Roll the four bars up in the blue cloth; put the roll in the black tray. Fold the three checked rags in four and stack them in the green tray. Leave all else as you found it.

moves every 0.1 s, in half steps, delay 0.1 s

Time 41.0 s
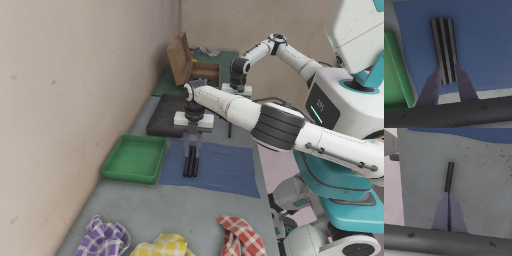C536 R549647464500600500402500519003e600571519 L502645398500600500599500489030e542565335

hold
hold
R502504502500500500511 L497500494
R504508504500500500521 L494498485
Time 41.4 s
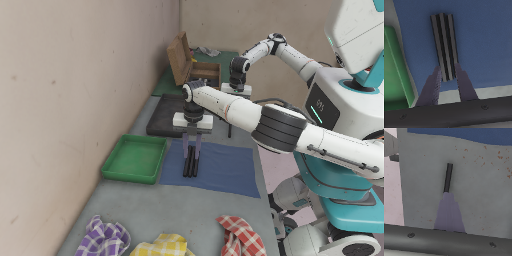C536 R549646463500600500402500519000e599571518 L502645396500600500599500489030e542565334

R505512507 L487498472
R507516507500500500532 L482496462
R507520507 L477496451
R505520507 L474496443
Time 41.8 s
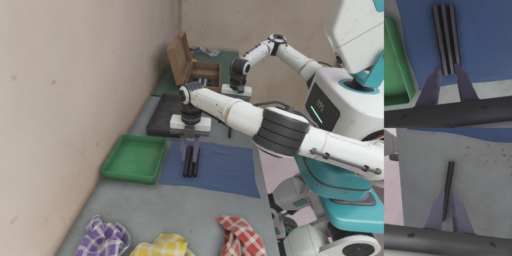C536 R550649464500600500402500519027e600572519 L499644391500600500599500489030e541565330

R504520504 L471494436
R504518502 L471494434500500500503
R502520502 L469494432
R502520502 L469494432
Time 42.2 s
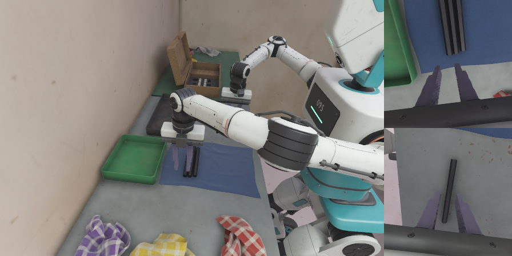C536 R551653465500600500402500519032e601574520 L493643378500600500599500489030e542565321

R500520502 L471494436
R500520502 L472494441500500500504
R500518500 L475496449
R502514500 L481496458
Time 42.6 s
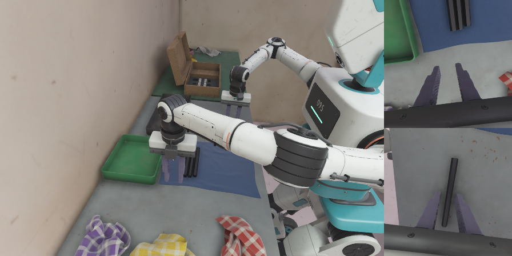C536 R551657466500600500402500519032e601576520 L488642365500600500599500489034e543566314

R500510500 L487496468
R500508502 L490498479
hold
hold
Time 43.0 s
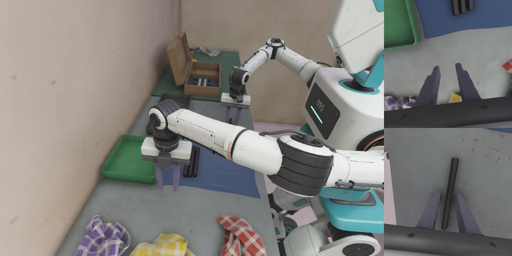C536 R551660466500600500402500519032e601577520 L484641356500600501599500489034e543567311

hold
hold
R500500498500502502492
hold
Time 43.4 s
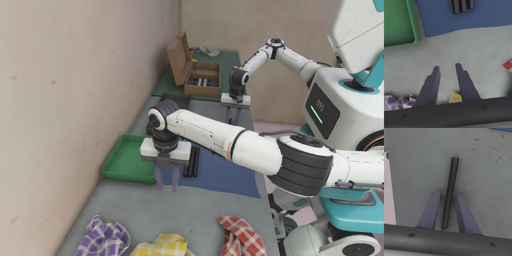C536 R551660466500600500402500519032e601577520 L483641356500600500599500489034e543567311

R500500500500500500500
hold
hold
hold
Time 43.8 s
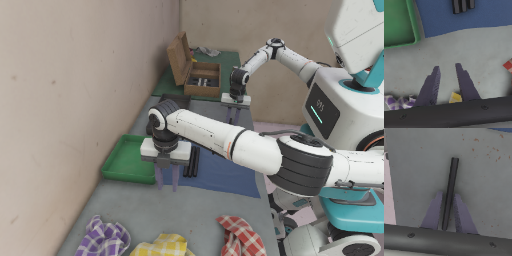C536 R551660466500600500402500519024e601577520 L483641356500600500599500489034e543567311

R500500500500500500492
hold
hold
hold
R500500500500500500493
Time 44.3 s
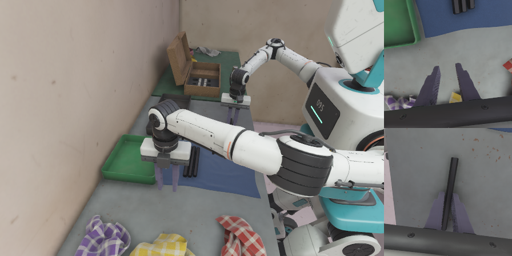C536 R551660466500600500402500519016e601577520 L483641356500600500599500489034e543567311

hold
hold
hold
R500500500500500500493
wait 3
R500496500
R500490500
R498482498
